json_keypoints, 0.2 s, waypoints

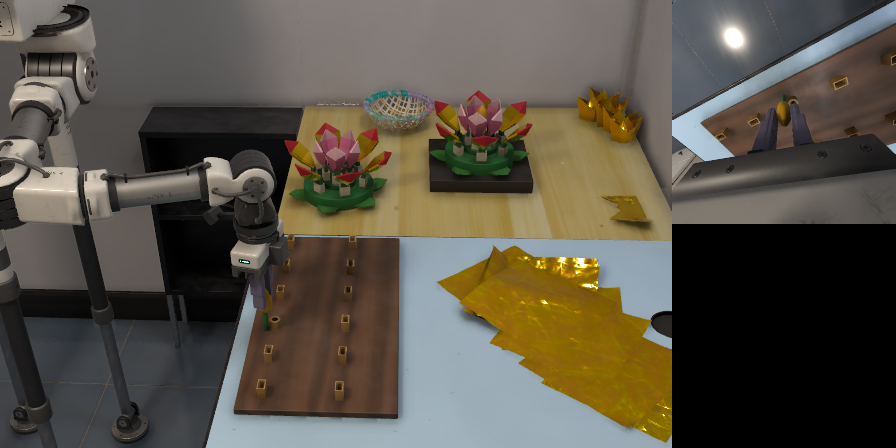R 653 -245 84, 0 0 -100, 12 99 0, 19. Base. Camera 999 -1337 942, -17 83 -54, 98 18 -3
{"arm": {"points": [652.6, -245.3, 204.2, 650.5, -264.8, 84.2, 655.2, -226.1, 84.2]}, "base": [0.0, 0.0, 0.000]}

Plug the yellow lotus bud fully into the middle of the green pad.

{"arm": {"points": [653.0, -244.3, 224.5, 650.9, -263.5, 104.5, 655.5, -225.4, 104.5]}, "base": [0.1, 0.1, 0.000]}
